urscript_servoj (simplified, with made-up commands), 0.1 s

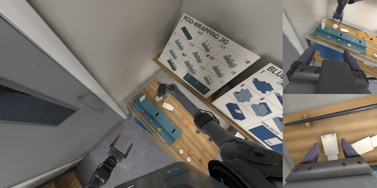R joints 16 22 -23 67 -40 -67 -58, 477 -306 53, 9 -18 -98, -90 -43 0, 72. L joints -52 31 -15 120 -16 4 -2, 200 104 201, 60 -68 -42, -75 -66 0, 94. Torso joints 649. Base. Camera 213 -17 956, 34 -11 -93, -31 -95 0
right: servoj([0.2732, 0.3855, -0.4080, 1.1717, -0.7056, -1.1753, -1.0123])
right: rq_move(59)
left: servoj([-0.9044, 0.5468, -0.2665, 2.0912, -0.2780, 0.0641, -0.0345])
left: rq_move(0)
set_torso([0.649])
set_base([0.000, 0.000, 0.0000])

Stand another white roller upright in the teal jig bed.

right: servoj([0.2743, 0.3860, -0.4135, 1.1683, -0.6983, -1.1697, -1.0120])
set_base([0.000, 0.000, 0.0001])
